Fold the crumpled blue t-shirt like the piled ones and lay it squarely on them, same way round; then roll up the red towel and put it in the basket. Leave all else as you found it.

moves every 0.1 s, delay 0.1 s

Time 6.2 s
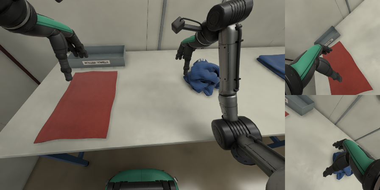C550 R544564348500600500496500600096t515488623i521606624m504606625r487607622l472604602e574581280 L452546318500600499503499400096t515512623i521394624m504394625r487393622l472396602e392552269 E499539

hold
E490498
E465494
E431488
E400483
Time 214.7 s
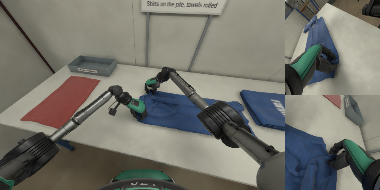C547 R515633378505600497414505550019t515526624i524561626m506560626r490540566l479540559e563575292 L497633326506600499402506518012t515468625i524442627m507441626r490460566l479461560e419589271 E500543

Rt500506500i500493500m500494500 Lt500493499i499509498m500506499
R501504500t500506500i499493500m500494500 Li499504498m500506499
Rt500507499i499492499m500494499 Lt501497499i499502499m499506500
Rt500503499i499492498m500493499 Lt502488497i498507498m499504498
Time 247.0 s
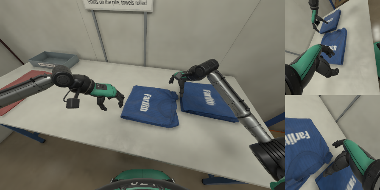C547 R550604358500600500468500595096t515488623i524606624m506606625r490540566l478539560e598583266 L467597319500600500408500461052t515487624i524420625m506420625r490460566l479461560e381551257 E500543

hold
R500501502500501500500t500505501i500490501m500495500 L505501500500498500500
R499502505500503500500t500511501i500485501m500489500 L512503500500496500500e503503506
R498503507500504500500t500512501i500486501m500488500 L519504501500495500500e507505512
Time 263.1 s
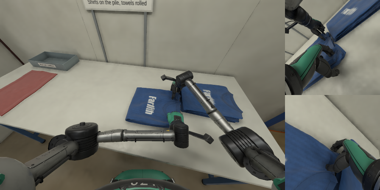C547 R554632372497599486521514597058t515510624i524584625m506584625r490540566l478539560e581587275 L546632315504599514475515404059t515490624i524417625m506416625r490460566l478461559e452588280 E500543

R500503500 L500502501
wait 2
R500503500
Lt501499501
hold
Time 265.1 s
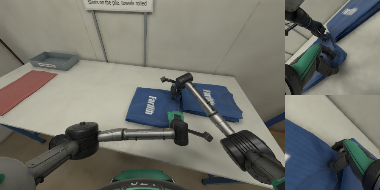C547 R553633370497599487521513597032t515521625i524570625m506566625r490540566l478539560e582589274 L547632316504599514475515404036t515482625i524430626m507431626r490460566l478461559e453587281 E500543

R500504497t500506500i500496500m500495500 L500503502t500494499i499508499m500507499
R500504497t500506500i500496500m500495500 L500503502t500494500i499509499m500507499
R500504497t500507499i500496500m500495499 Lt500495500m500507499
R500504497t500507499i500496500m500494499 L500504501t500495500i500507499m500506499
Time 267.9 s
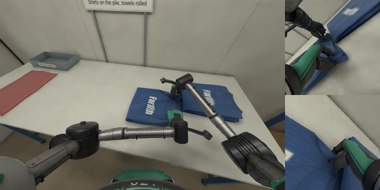C547 R553633368497599487521514597003t515530624i524549625m507548626r490541557l478541552e583590272 L547632318504599515475515404003t516458623i523440625m508439624r490460559l479460553e453587281 E500543

hold
Ri492478488r499501499 Lr499499499l500499499
Rr499501499 Lr499499499
hold
Lr500499499
Rr500501500
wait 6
R500502500 L499501501
R500500500501500500500 L498499501498500501500
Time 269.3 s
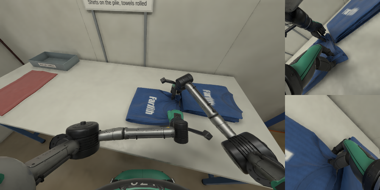C547 R553633368497599487521514597003t515530624i524549625m507548626r490543556l478542551e583590272 L547632318504599514475515404003t515458623i522439625m508439624r490457556l478458551e453587281 E500543

R499497500 L498496501497500501500
R498493500501499500500 L497493501
R497489501502499499500 L497490500498500501500
R497487501 L497488500497500501500
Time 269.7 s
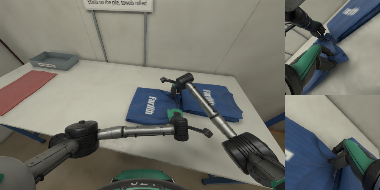C547 R552631367497599488520512597003t515530624i524549625m507548626r490543556l478542551e583590272 L546630318503599512474512404003t515457623i522439625m509440624r490457556l478458551e452587281 E500543

R497487501502500500500 L498487500
R498487501 L497487500498500500500
R498488501501500500500 L498487500
R498487501501500499500 L498487500498500501500
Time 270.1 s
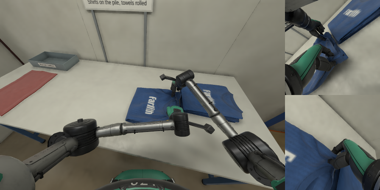C547 R551626368498600490521510597003t515530624i524549625m507548626r490543556l478542551e583589272 L545625318502600508474509404003t515457623i522439625m509440624r490457556l478458551e452586282 E500543

R498487501502500499500 L498487500
R498487501 L498486500
R498487501501500500500 L498487499499500500500
R498487501501500500500 L498488499498500501500
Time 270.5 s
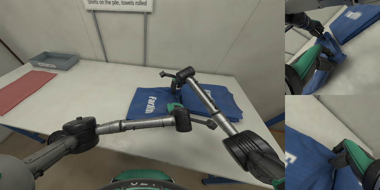C547 R550620369499600493521508598003t515530624i524549625m507548626r490543556l478542551e583588273 L544619318502600507474507404003t515457623i522439625m509440624r490457556l478458551e452584284 E500543

R498488501501500500500 L498488500498499501500e501494505
R498490501502500500500 L499489500
R499492500 L499492500499500500500
R500495500 L499495499
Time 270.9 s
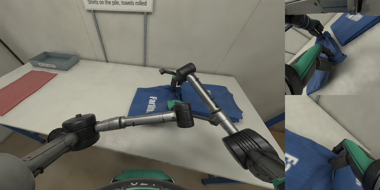C547 R549616369499600495521506598003t515530624i524549625m507548626r490543556l478542551e583587274 L543615318501600505475505403003t515457623i522439625m509440624r490457556l478458551e452582285 E500543

R500497500
hold
hold
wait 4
R500496502 L500496501
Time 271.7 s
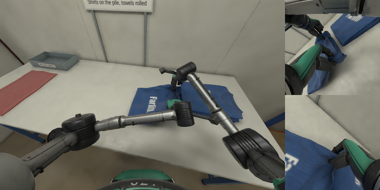C547 R549615369499600495521506598003t515530624i524549625m507548626r490543556l478542551e583587274 L543614318501600504475504403003t515457623i522439625m509440624r490457556l478458551e452582286 E500543

R499492504 L500492503
R499487505501500499500 L499487506499500500500
R498484506 L498483508
R498480508502499500500 L498480509499500501500
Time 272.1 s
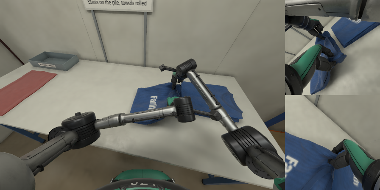C547 R549611371499600495521505598003t515530624i524549625m507548626r490543556l478542551e583586276 L543610320501600504474504403003t515457623i522439625m509440624r490457556l478458551e452581286 E500543

R498478509 L499479509499500501500
R498478509502500500500 L499479509498500500500
R498478509 L499478510
R499479509502500499500 L499479511499500500500
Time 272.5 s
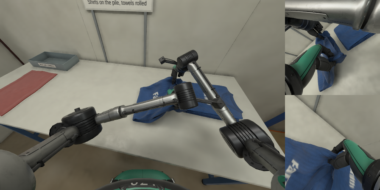C547 R548602375499600498520502598003t515530624i524549625m507548626r490543556l478542551e581583280 L542601324501600501474502403003t515457623i522439625m509440624r490457556l478458551e454578289 E500543

R499480510 L499480511
R500482512502500500500 L500482512499500501500e503487509
R501484513502500500500 L502484514e502481511
R503487515502500500500 L503487516499500500500e501479512
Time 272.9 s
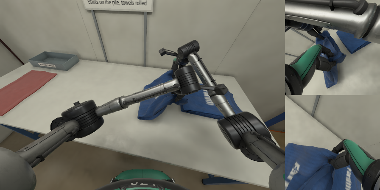C547 R548594379500600500520500598003t515530624i524549625m507548626r490543556l478542551e579579285 L542593329500600500474500403003t515457623i522439625m509440624r490457556l478458551e455573292 E500543

R504489517503500500500 L504489518e501477511
R505492519503500499500 L505492519e502478510
R506493521503500499500 L506493520e503477509
R507495521 L506495521e504479508
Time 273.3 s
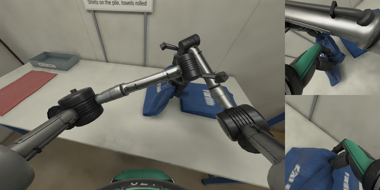C547 R550590387501600503520497598003t515530624i524549625m507548626r490543556l478542551e577574289 L544589337500600500474500403003t515457623i522439625m509440624r490457556l478458551e456564297 E500543

R507495521503500500500 L507495522e505479507
R506496519 L506496520e506480506
R505496517503500499500 L505496517e505481504
R504496513 L504496512e504485503
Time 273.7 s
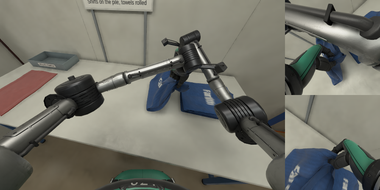C547 R553588396501600505520495598003t515530624i524549625m507548626r490543556l478542551e575569293 L547587346500600499474499403003t515457623i522439625m509440624r490457556l478458551e458554299 E500543

R502497508 L503497508e503489502
hold
R500499501501500500500
hold
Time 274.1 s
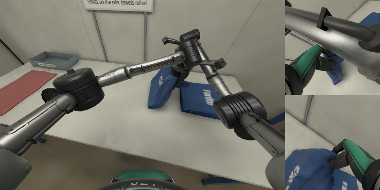C547 R554587399502600507520493598003t515530624i524549625m507548626r490543556l478542551e573566295 L548586349500600500474500403003t515457623i522439625m509440624r490457556l478458551e460549300 E500543

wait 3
L500499500
hold
R501500500 L501500500500501500500
R502502500500499500500 L501502499500502500500e498496501
R503504499500497500500 L502505499500503500500e497495501
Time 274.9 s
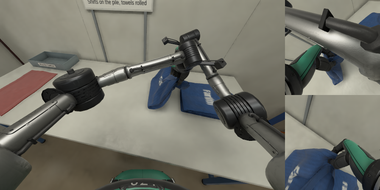C547 R554587399502600507520493598003t515530624i524549625m507548626r490543556l478542551e573566294 L548586349500600500474500403003t515457623i522439625m509440624r490457556l478458551e460549300 E500543

R504505499501497500500 L504506499500505500500e498495501
R505507499501496500500 L505507499500506500500e499496501
R505508499500496500500 L505508499500507500500e499497501
R506509499500496501500 L505509499500507500500e500497501
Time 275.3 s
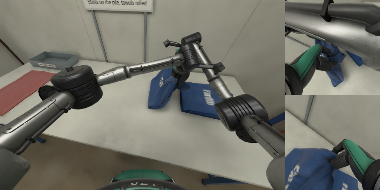C547 R555590399502600508516492598003t515530624i524549625m507548626r490543556l478542551e575568293 L550589349500600500467500405003t515458623i522439625m509440624r490457556l478458551e459547301 E500543

R506509499500495501500 L505509499500507500500e499498500
R505508499500495500500 L505508499500507500500
R505508499501496500500 L505508499500507500500
R506509498501496500500 L505509498500507500500
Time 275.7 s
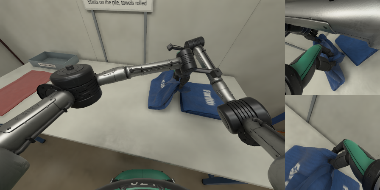C547 R558594399501600507509493599003t515530624i524549625m507548626r490543556l478542551e577569292 L552593349500600500458500409003t516458623i522439625m508440623r490457556l478458551e459547301 E500543

R506509499500496500500 L505509498500507500500
R505508499500495500500 L506509499500507500500
R505509499500495500500 L505509499500507500500
R505508499500496500500 L505508499500506499500
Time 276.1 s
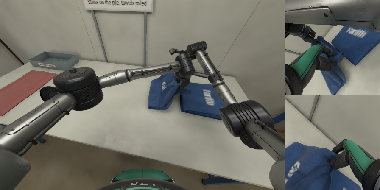C547 R560598398500600507503493600003t516530624i525549625m507548626r490543556l478542551e579571290 L554598349499600500448500414003t516458623i521439625m508440623r490457556l478458551e460549301 E500543

R505507499500497500500 L505507499500506499500
R504505499501497501500 L503506499500505500500
R503503500 L502504499500503500500
R501501500500499500500 L501502499500502500500
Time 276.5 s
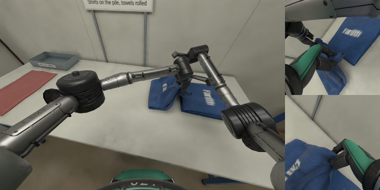C547 R562602398500600507498493600003t516530624i525549625m507548626r490543556l478542551e580572289 L556601349500600500441500419003t516458623i521439625m508440623r490457556l478458551e461551300 E500543

hold
hold
R500500500
hold
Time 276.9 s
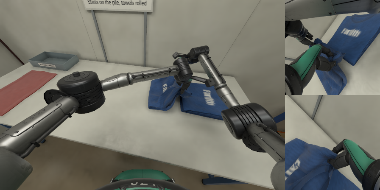C547 R563602398500600507497493600003t516530624i525549625m507548626r490543556l478542551e580572289 L556602348500600500440500420003t516458623i521439625m508440623r490457556l478458551e461551300 E500543

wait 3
R499499500 L499499499 B500499500
R496499500 L497499500 B499497500
R494499501 L494500501 B499495500
R492499502 L492500501 B498492500
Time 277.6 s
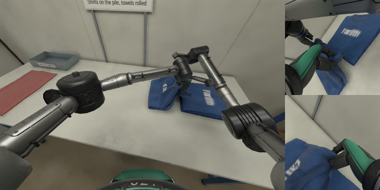C547 R562602398500600507497493600003t516530624i525549625m507548626r490543556l478542551e580572289 L556601348500600500440500420003t516458623i521439625m508440623r490457556l478458551e461551300 E500543

R490500502 L490499502 B498490500
R489500502 L489500502e489496503 B497488500
R487499503 L487500502e487497503 B497486499
R485499504500499500500 L485499503 B497485500
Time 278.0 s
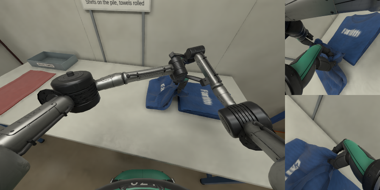C547 R558602399500600507497493600003t516530624i525549625m507548626r490543556l478542551e578572290 L552602349500600500440500420003t516458623i521439625m508440623r490457556l478458551e456551301 E500543

R485499503 L485499502 B497486500
R485500503 L485500503 B497486500
R485499503 L485500503 B497486499
R486499503 L487499502 B497486500
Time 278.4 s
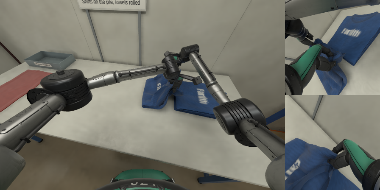C547 R551602400500600507496493600003t516530624i525549625m507548626r490543556l478542551e574570292 L545601351500600500440500420003t516458623i521439625m508440623r490457556l478458551e450551301 E500543

R489500502 L489499502 B497488500
R491499502 L490500502 B498490500
R492499502 L492500501 B498493499
R494499502 L494500501 B499495500
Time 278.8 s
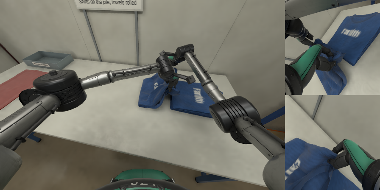C547 R546602401499600507496493600003t516530624i525549625m507548626r490543556l478542551e570569293 L540601352500600500440500420003t516458623i521439625m508440623r490457556l478458551e445551301 E500543

L497499500
R498499500
hold
hold
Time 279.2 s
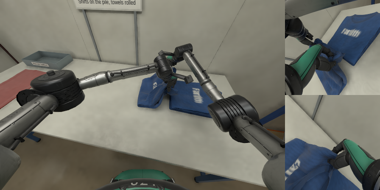C547 R545602402500600507496493600003t516530624i525549625m507548626r490543556l478542551e570569294 L539601352500600500440500420003t516458623i521439625m508440623r490457556l478458551e444551301 E500543

hold
hold
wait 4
B499496500
B498489500
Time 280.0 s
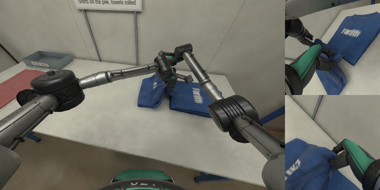C547 R545602402500600507496493600003t516530624i525549625m507548626r490543556l478542551e570569294 L539601352500600500440500420002t516458623i521439625m508440623r490457556l478458551e444551301 E500543

B496480500
B493471499
B491463499
B491457499
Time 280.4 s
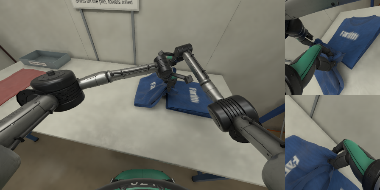C548 R545602402500600507496493600003t516530624i525549625m507548626r490543556l478542551e571569293 L539601352500600500440500420002t516458623i521439625m508440623r490457556l478458551e445551301 E500543

B490453500
B489450500
B489450499
B490451499
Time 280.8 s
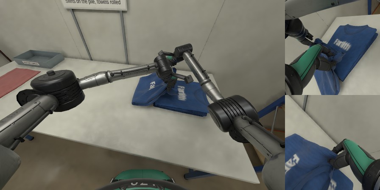C548 R545602402500600507496493600003t516530624i525549625m507548626r490543556l478542551e570569293 L539601352500600500440500420002t517458623i521439625m508441623r490457556l478458551e445551301 E500543

B490454499
B491459499
B492466499
B494474500
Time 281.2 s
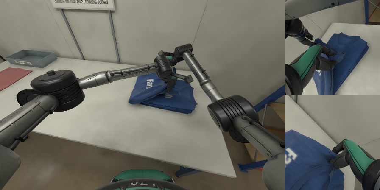C547 R545602402499600507496493600003t516530624i525549625m507548626r490543556l478542551e569569294 L539601352500600500440500420002t517458623i521439625m508441623r490457556l478458551e444551301 E500543

B496483500
hold
hold
hold
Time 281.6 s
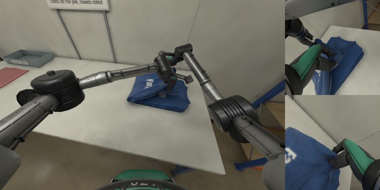C547 R544602402499600507496493600003t516530624i525549625m507548626r490543556l478542551e569569294 L539601352500600500440500420002t517458623i521439625m508441623r490457556l478458551e443551302 E500543

hold
hold
hold
hold
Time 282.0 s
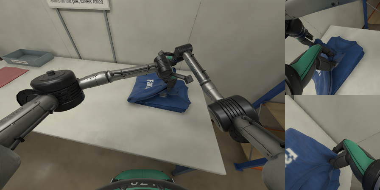C547 R545602402500600507496493600003t516530624i525549625m507548626r490543556l478542551e570569294 L539601352500600500440500420002t517458623i521439625m508441623r490457556l478458551e445551301 E500543

hold
hold
hold
hold
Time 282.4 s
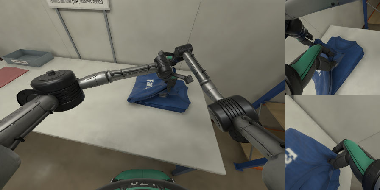C547 R545602402500600507496493600003t516530624i525549625m507548626r490543556l478542551e570569294 L539601352500600500440500420002t517458623i521439625m508441623r490457556l478458551e445551301 E500543

R503501499 L503501499
R506502499 L506502499
R511503499 L511504499
R514504499 L514505499m497517492
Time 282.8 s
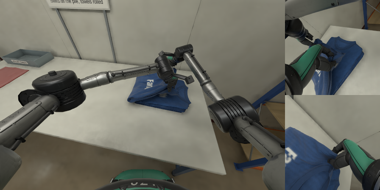C547 R546603402500600507496493600003t516530624i525549625m507548626r490543556l478542551e570570293 L540602352500600500440500420002t517458623i521439625m508441623r490457556l478458551e446552301 E500543

R515507498 L515507498
R515510498 L515509498500501500500i499522491
R515511498 L515510498t505462477
R515510498 L515511498500501500500t504462476
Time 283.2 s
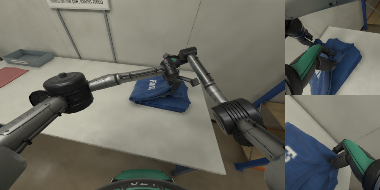C547 R552606401500600507496493600003t516530624i525549625m507548626r490543556l478542551e573571292 L546605352500600500439500420002t518458623i524440625m509441624r490457556l478458551e452553301 E500543

R515511498 L515512497500502500500t503460476m495518491
R514512498 L514512497
R512511498 L513512497500502500500
R509510498 L510511497t503460475
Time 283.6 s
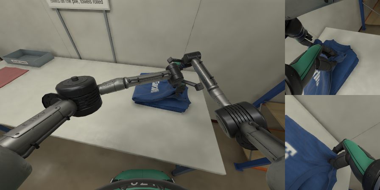C547 R558611400500600507496493600003t516530624i525549625m507548626r490543556l478542551e576573290 L552610351500600500438499422002t518459624i529442625m505441624r490457556l478458551e459555299 E500543

R507508498 L507508498
R505506499 L505505499501501499500
L503503499i491519492
L500501499500501500500
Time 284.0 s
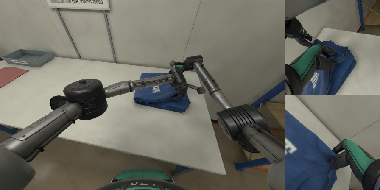C547 R561615400499600507496493600003t516530624i525549625m507548626r490543556l478542551e577574289 L556614350500600500437500422002t518459624i529442625m504442624r490457556l478458551e462557298 E500543

hold
hold
Li492521491
hold
